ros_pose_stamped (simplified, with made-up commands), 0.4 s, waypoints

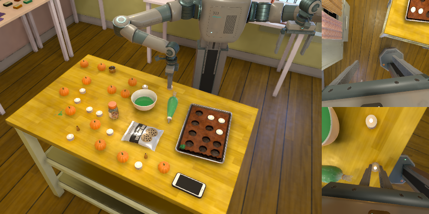R 416 -312 31, 0 0 -100, -99 12 0, 25. L 429 324 323, 0 0 -100, 0 -100 0, 128. Base. Camera 1670 -301 1075, -71 -4 -71, -7 100 2
right_pose: {position: {x: 0.4160, y: -0.3123, z: 0.0313}, orientation: {x: 0.662, y: -0.750, z: 0.001, w: 0.000}}
right_gripper: {position: 0.0253}
left_pose: {position: {x: 0.4289, y: 0.3244, z: 0.3235}, orientation: {x: -1.000, y: 0.000, z: 0.001, w: 0.000}}
left_gripper: {position: 0.1280}
base: {forward: 0.0000, left: 0.0000, turn_left: 0.000}

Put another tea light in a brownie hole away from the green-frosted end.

right_pose: {position: {x: 0.4158, y: -0.3123, z: 0.0303}, orientation: {x: 0.658, y: -0.753, z: 0.001, w: 0.001}}
right_gripper: {position: 0.0073}
left_pose: {position: {x: 0.4288, y: 0.3244, z: 0.3235}, orientation: {x: -1.000, y: 0.000, z: 0.001, w: 0.000}}
base: {forward: 0.0000, left: 0.0001, turn_left: 0.000}
